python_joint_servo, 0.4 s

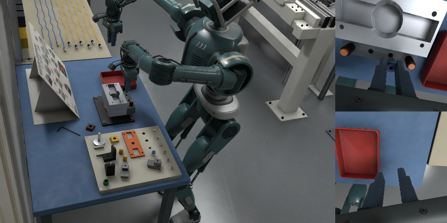R joints 107 74 -99 115 -83 94 -156, 392 -341 164, 1 0 -100, 29 -96 0, 24. L joints 102 3 -106 94 101 -75 88, 385 -63 93, 0 0 -100, 0 -100 0, 15. Torso joints 412. Base. Camera 821 1250 1155, -34 -68 -65, -93 34 13
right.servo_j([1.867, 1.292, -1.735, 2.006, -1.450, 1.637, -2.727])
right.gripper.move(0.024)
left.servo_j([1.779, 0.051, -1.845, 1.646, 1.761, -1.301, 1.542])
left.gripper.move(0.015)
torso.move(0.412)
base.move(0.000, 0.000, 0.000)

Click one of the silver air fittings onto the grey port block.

left.servo_j([1.766, 0.054, -1.856, 1.648, 1.745, -1.288, 1.546])
left.gripper.move(0.000)
